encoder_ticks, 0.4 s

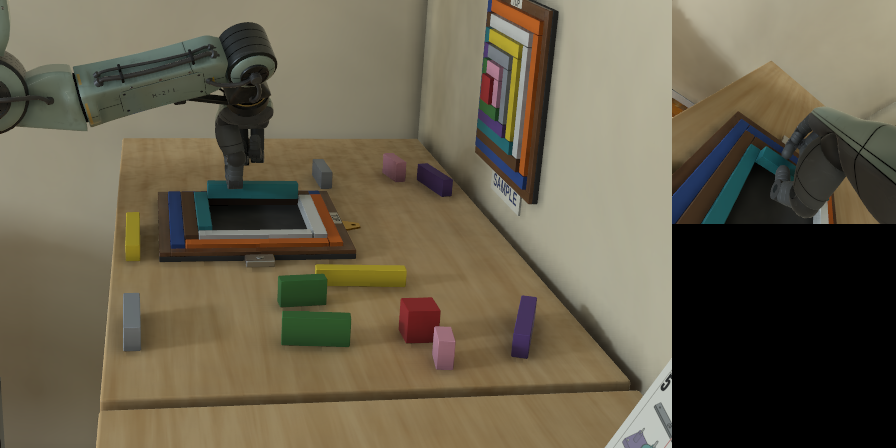R joints -53 -3 107 38 -94 -76, 201 370 36, 1 4 -100, -70 72 2, 6, tips 22 37 129, 24 70 131, 8 54 76, -13 51 67. Torso joints 718. Base. Camera 1295 -821 542, -57 75 -33, 79 61 5
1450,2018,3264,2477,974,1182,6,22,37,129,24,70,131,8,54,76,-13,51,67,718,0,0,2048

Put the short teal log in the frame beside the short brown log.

1446,2017,3236,2475,999,1168,0,22,44,125,25,64,128,8,54,76,-13,51,67,718,0,0,2048
